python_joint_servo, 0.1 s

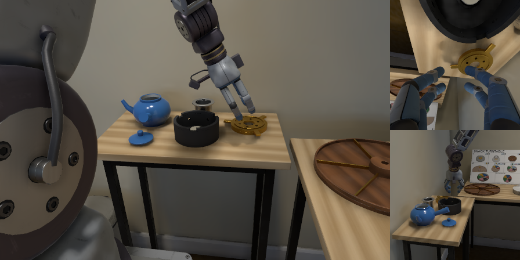R joints 9 33 112 -49 33 18, 843 -190 91, 12 -44 -89, 97 24 1, 38, tips 18 -27 147, 18 27 147, -18 27 146, -18 -27 146. Torso joints 337. Camera 179 -181 357, 88 16 -45, 16 -99 -5
arm.servo_j([0.157, 0.581, 1.950, -0.855, 0.579, 0.322])
arm.gripper.move(0.038)
arm.move_thumb(0.018, -0.027, 0.147)
arm.move_index(0.018, 0.027, 0.147)
arm.move_middle(-0.018, 0.027, 0.146)
arm.move_ring(-0.018, -0.027, 0.146)
torso.move(0.337)

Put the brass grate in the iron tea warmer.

arm.servo_j([0.215, 0.658, 1.883, -0.896, 0.532, 0.259])
arm.gripper.move(0.058)
arm.move_thumb(0.018, -0.038, 0.147)
arm.move_index(0.018, 0.039, 0.147)
arm.move_middle(-0.018, 0.039, 0.146)
arm.move_ring(-0.018, -0.039, 0.146)
